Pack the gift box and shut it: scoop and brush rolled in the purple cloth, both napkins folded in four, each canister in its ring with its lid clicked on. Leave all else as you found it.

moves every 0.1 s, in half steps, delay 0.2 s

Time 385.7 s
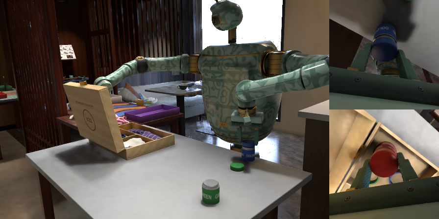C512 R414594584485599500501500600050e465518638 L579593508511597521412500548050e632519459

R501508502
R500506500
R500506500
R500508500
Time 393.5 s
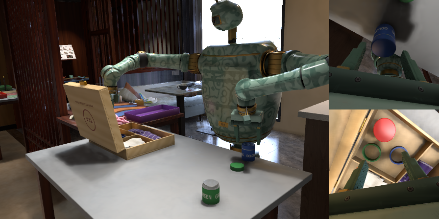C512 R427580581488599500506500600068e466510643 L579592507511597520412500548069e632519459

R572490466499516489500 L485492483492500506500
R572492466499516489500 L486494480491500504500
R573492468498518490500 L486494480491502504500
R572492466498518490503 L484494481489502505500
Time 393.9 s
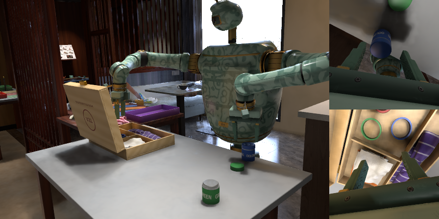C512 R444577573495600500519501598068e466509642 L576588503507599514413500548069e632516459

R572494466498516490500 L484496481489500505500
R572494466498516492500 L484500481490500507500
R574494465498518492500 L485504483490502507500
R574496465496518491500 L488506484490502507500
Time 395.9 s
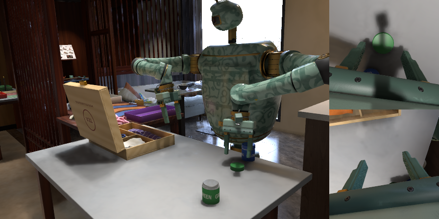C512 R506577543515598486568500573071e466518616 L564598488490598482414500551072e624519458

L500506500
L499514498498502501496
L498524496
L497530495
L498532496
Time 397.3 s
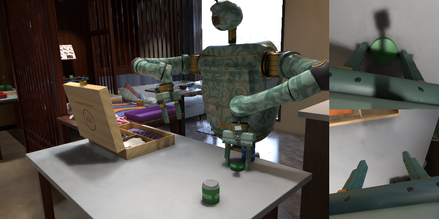C512 R506577543515598486568500573071e466518616 L563608487489598482414500552064e621524458

L500498500500500500490
L500498500500500500490
L500498500500500500490
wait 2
R502500499 L502486499
R504500498 L501470497
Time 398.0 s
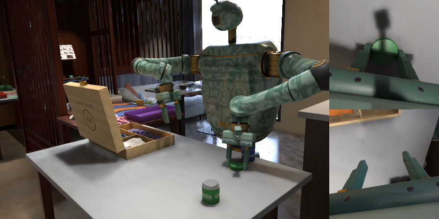C512 R506577543515598486568500573071e466518616 L563608487490598482414500552050e621524458

R511500495e502494490 L498454490
R518500492 L492446482
R528500485499500498500 L484450470
R538502478499502498500 L476460458
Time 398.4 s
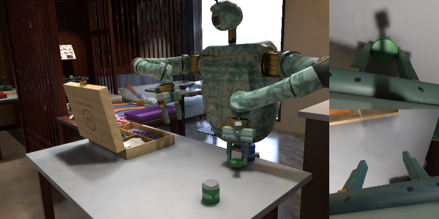C512 R507577543515598486568500573071e466518615 L563603486489598482414500552050e623521458

R545502474 L470466450
R549502473497502499500 L469472448
R550500474497504499500 L469472448499500503500
R548502475499504498500 L469472448
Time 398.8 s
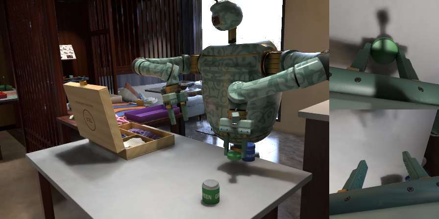C512 R514578538516598485569500573071e468518608 L558594478490598482414500552050e625516458

R552502474498502496500 L468474446
R555504472496502497500 L469478448
R557504471497502499500 L470482450
R562504471497502499500 L473486453
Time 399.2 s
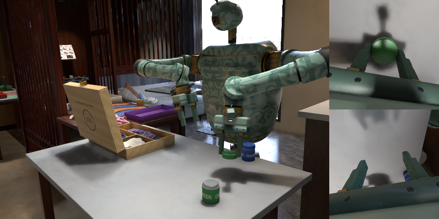C512 R525578532517597484570500571071e472520598 L551588466489598482414500552050e624513458

R562506473497504499500 L476490458
R561508474 L476492463
R559508475499502498500 L477496465
R561508476 L479498464
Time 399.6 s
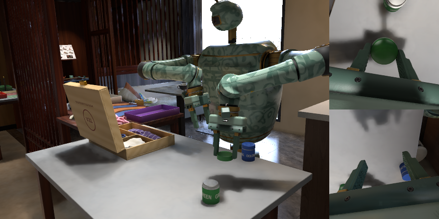C512 R538580526517597482572500569071e478522587 L545586456489598483414500552050e620512458

R561508476497502499500 L479498465
R561508476497502499500 L479498465
R561508476 L479500465498500501500
R561508476497502499500 L478500468
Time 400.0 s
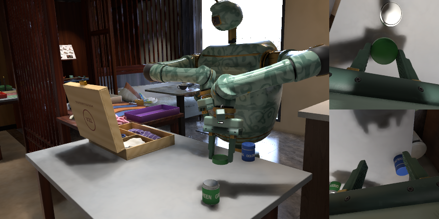C512 R549581521517597482573500569071e486524577 L541585449489598483414500552050e616512459

R561510476496502497500 L481500469
R560514476 L482502471
R558518477499502498500 L484506475
R556520478 L485510478
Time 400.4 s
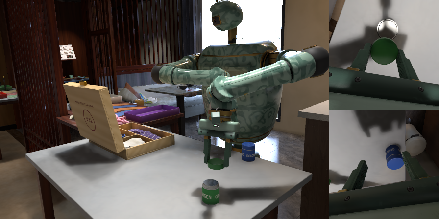C512 R563583516518596480574500568071e496526568 L536586442489598482414500552050e611513459

R547516482500502500500 L490510483
R534512488 L492506488
R517506494 L496502495
hold
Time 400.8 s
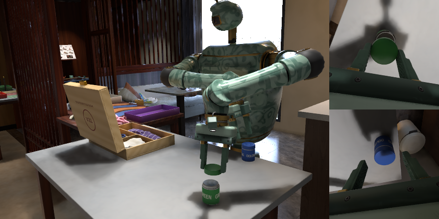C512 R575588511519596480574500567071e506529562 L533587436489598482414500552050e607515459

hold
hold
R501498502
hold
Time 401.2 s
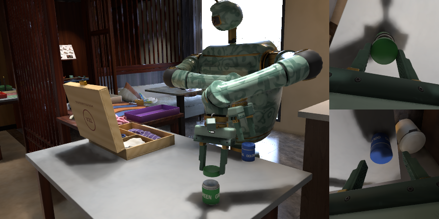C512 R578589509518596480575500566071e508530561 L532588435489598482414500552050e606515459

hold
R499504498 L500502500
R500510496 L499506498499500498500
R501516493500502500500 L496510497
R500518491498502501497 L494510496
R500522491 L495510498
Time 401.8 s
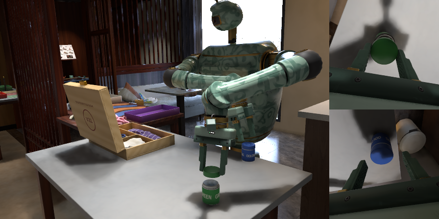C512 R578590509518596480575500567071e508530561 L532589435489598482414500552050e606516460

R501524493 L497510499
R502522495 L500510500
R501522497500500500496 L500508500
R502518499e504520503 L500506500
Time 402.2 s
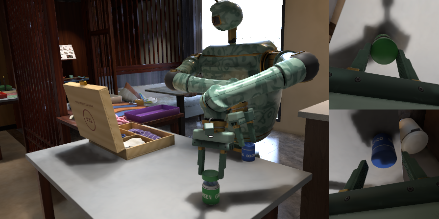C512 R578595507518596479575500566068e510533560 L531592434490598482414500552050e604517460

R502512499e502518504
R502506499e501508502
Re501500502
L501500502
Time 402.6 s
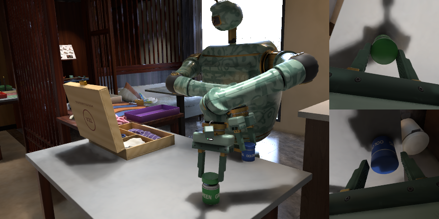C512 R578598506518596479575500566064e511536561 L531593434490598482414500552050e604518460

hold
hold
hold
R501498502500500500460
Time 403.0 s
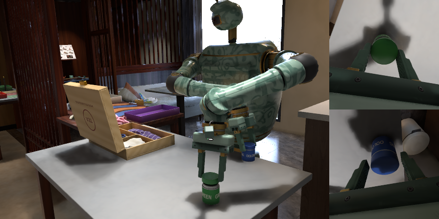C512 R578599506518596479575500566064e511536561 L531593434490598482414500552050e604518460

R501498502500500500460
R500500500500500500460 L500498500
R500500500499500498490
R500500500500500500490
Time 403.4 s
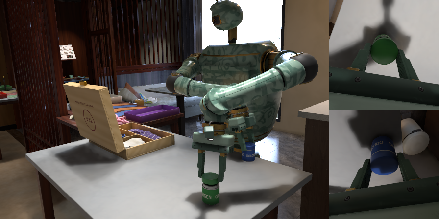C512 R578599506518596479575500566050e511536561 L531593434490598482414500552050e604518460

R500500500500500500490
hold
hold
hold
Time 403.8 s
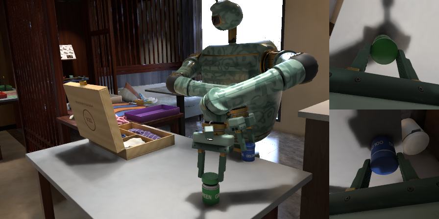C512 R578599506518596479575500566050e511536561 L531593434490598482414500552050e604518460

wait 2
L500500500
L500502500
L501504502
L501506502
hold
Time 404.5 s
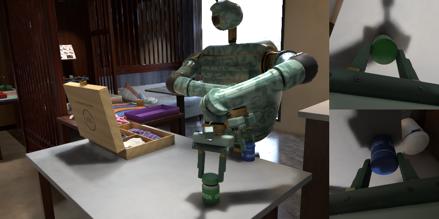C512 R578599506518596479575500566050e511537561 L531594434490598482414500552050e603518460

L500504500
L500504500
L500506500
L500504500
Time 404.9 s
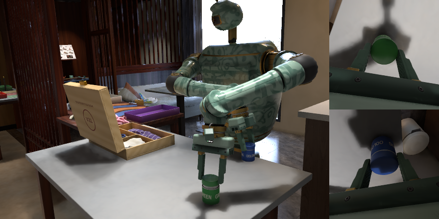C512 R578599506518596479575500566050e511537561 L531595434490598482414500552050e603519460

L501504502
L501504502
L501506502
L500506500
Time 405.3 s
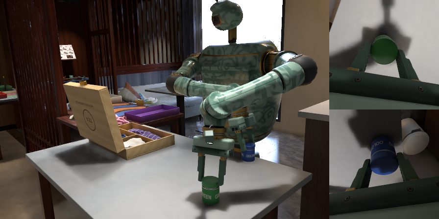C512 R578599506518596479575500566050e511537561 L531596434490598482414500552050e603519460

L500506500
L500500500
hold
hold
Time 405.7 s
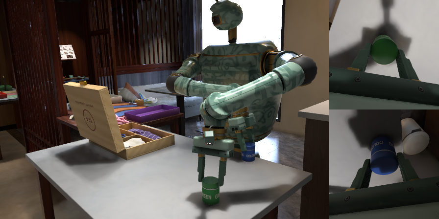C512 R578599506518596479575500566050e511537561 L531597434489598482414500552050e603520460

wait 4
L501504502
L501510502
L501514502
L501516502
L500516500
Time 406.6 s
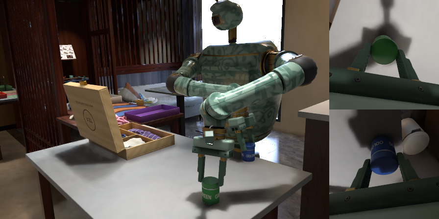C512 R578599506518596479575500566050e511537561 L531597434489598481414500551050e603520460

L500518500
L501520502
hold
hold
hold
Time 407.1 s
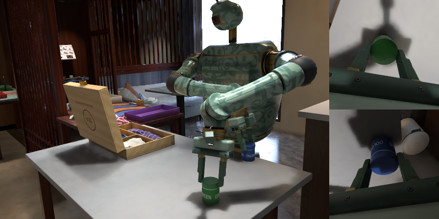C512 R578599506518596479575500566050e511537561 L531597434489598481414500551050e603520460

R499498498 L501512502
R499496498 L501508502
R499492498 L501504502
R500490500 L501498502
R501488502 L501494502
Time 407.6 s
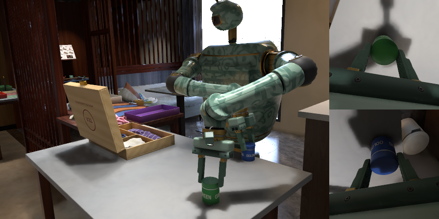C512 R578599506518596479575500566050e511537561 L531597434489598481414500551050e603520460

R501488502 L500490500
R501486502 L500486500
R501486502 L500484500
R501488502 L500486500
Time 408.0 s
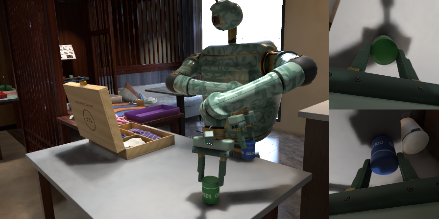C512 R578596506518596479575500566050e511535561 L531596434490598482414500552050e603520460

R500490500 L501490502
hold
hold
R501498502
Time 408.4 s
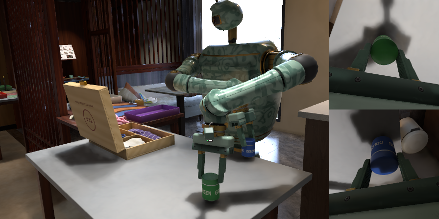C512 R578594506518596479575500566050e510534560 L531594434490598482414500552050e603518460

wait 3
R492488502500498500500 L502488504
R481474502500494500500 L504476509
R467460505500492500500 L508462516498504501500
R456454505500490500500 L510456522498506501500
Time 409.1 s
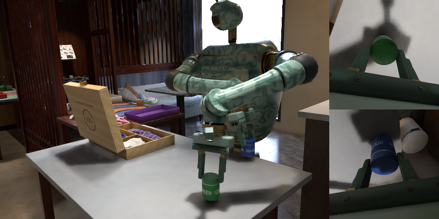C512 R578594506518596479575500566050e510533561 L531594434490598482414500552050e604518460

R444460504498486501500 L512462525500506500500
R438472505500482500500 L515472526500506500500
R434480505500482500500 L513478527500506500500
R432484505500482500500 L513482527502506499500
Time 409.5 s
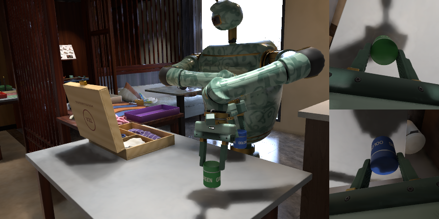C512 R568585507520596480569501572050e502527564 L533585438488598481416500554050e608513459

R432486505500480500500 L514482529502506499500
R431488504500480500500 L515484528500506500500
R431488504500482500500 L515484528500506500500
R429488504500482500500 L514486529500506500500
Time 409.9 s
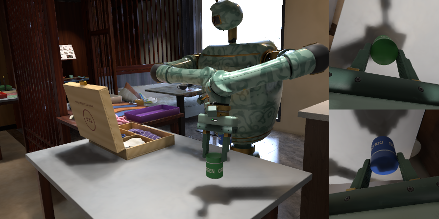C512 R555581507522596483560501580050e493524570 L535582443488598482418500558050e612511459

R429490504501482502500 L514486529500506500500
R431492504501480502500 L515488528500506500500
R432492501498480501500 L515490528502506499500
R432492501498480501500 L515492528502506499500
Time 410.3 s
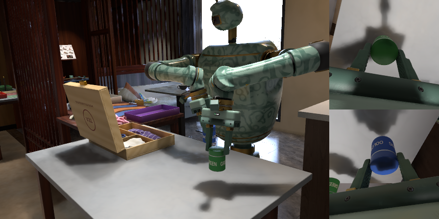C512 R538579508525596487546500589050e486521576 L538578450486597482422500562050e617509459

R430494502500480500500 L514492531500506500500
R429496500500480500500 L514494531500506500500
R431498499500478500500 L514496531500508500500
R430498497500478500500 L514496531500508500500
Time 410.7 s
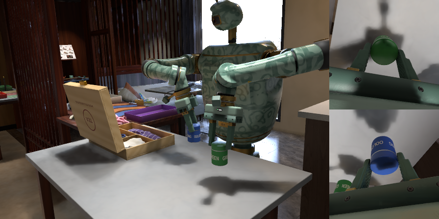C512 R523578509526596490532501595050e482519581 L542577456486598483425500566050e620508459

R430498497498478501500 L514496531500506500500
R433500498499480503500 L516496530502506499500
R446500499501482502500 L514498525
R462498498500486500500 L508498518500504500500
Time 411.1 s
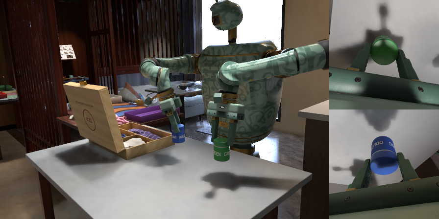C512 R508578508528596495516500599050e481518582 L545576462484597484428500569050e623508459

R479498499 L504498509
R494498501
hold
hold
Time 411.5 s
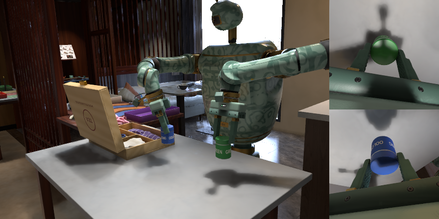C512 R499578508528596498507500600050e482517581 L546576466484597484430500572050e624508459

hold
B500499499
L501498502 B501498498
B501496497
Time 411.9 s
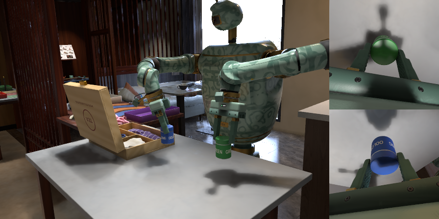C512 R499578508528596498507500600050e482517581 L546576466484598484430500571050e624508459

B501495495
B501493494
B502492493
B502491492
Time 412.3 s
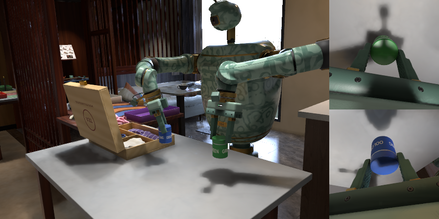C512 R496578510528596497508500600050e481517583 L543576468484598485431500572050e622508460

B502491492
B503490492
B503490491
B502490491
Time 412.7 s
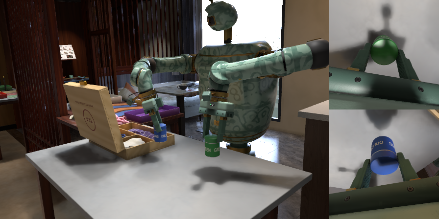C512 R492578514528596497510500599050e478517588 L538576471484598485432500574050e616508462

B502491491
B502491492
B502492493
B502493494
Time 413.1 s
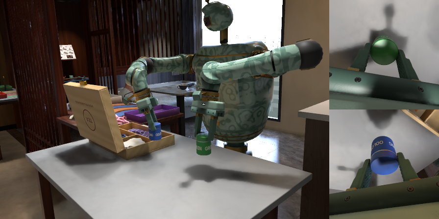C512 R486578520528596496513500599050e474517594 L531576476483598485435500576050e608508464

B501494495
B501496496
B501498498
hold
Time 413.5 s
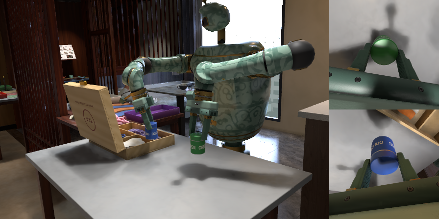C512 R482578524528596496515500599050e472517598 L526576479483598486436500577050e604508466

B500499499
B500497498
B501496496
R499498503 B502495495
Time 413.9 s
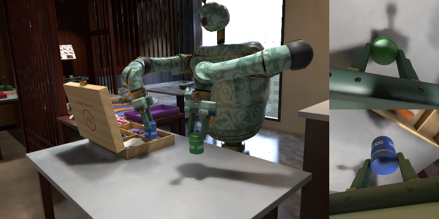C512 R481578525528596496515500599050e471517599 L525576479483598486436500577050e602508466

B502493494
B502492493
B502491492
B502491492
